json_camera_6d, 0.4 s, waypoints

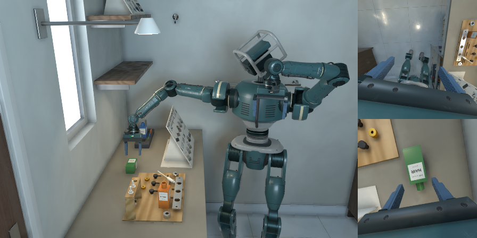R -275 208 1812, 0 100 1, -100 0 6, 70. L 388 -19 1294, 1 94 34, -95 -10 31, 110. Base. Camera 1683, -1 -94 -34
{"right": {"position": [-0.275, 0.208, 1.812], "rotation": [-0.056, 0.008, -0.998, -0.998, -0.001, 0.056], "gripper": 0.070}, "left": {"position": [0.388, -0.019, 1.294], "rotation": [-0.326, 0.321, -0.889, -0.945, -0.100, 0.310], "gripper": 0.110}, "base": [0.000, 0.000, 0.000]}

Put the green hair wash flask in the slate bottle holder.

{"right": {"position": [-0.276, 0.207, 1.829], "rotation": [-0.052, -0.177, -0.983, -0.998, -0.014, 0.055], "gripper": 0.070}, "left": {"position": [0.387, -0.018, 1.293], "rotation": [-0.326, 0.320, -0.890, -0.945, -0.099, 0.310], "gripper": 0.110}, "base": [0.000, 0.000, 0.000]}
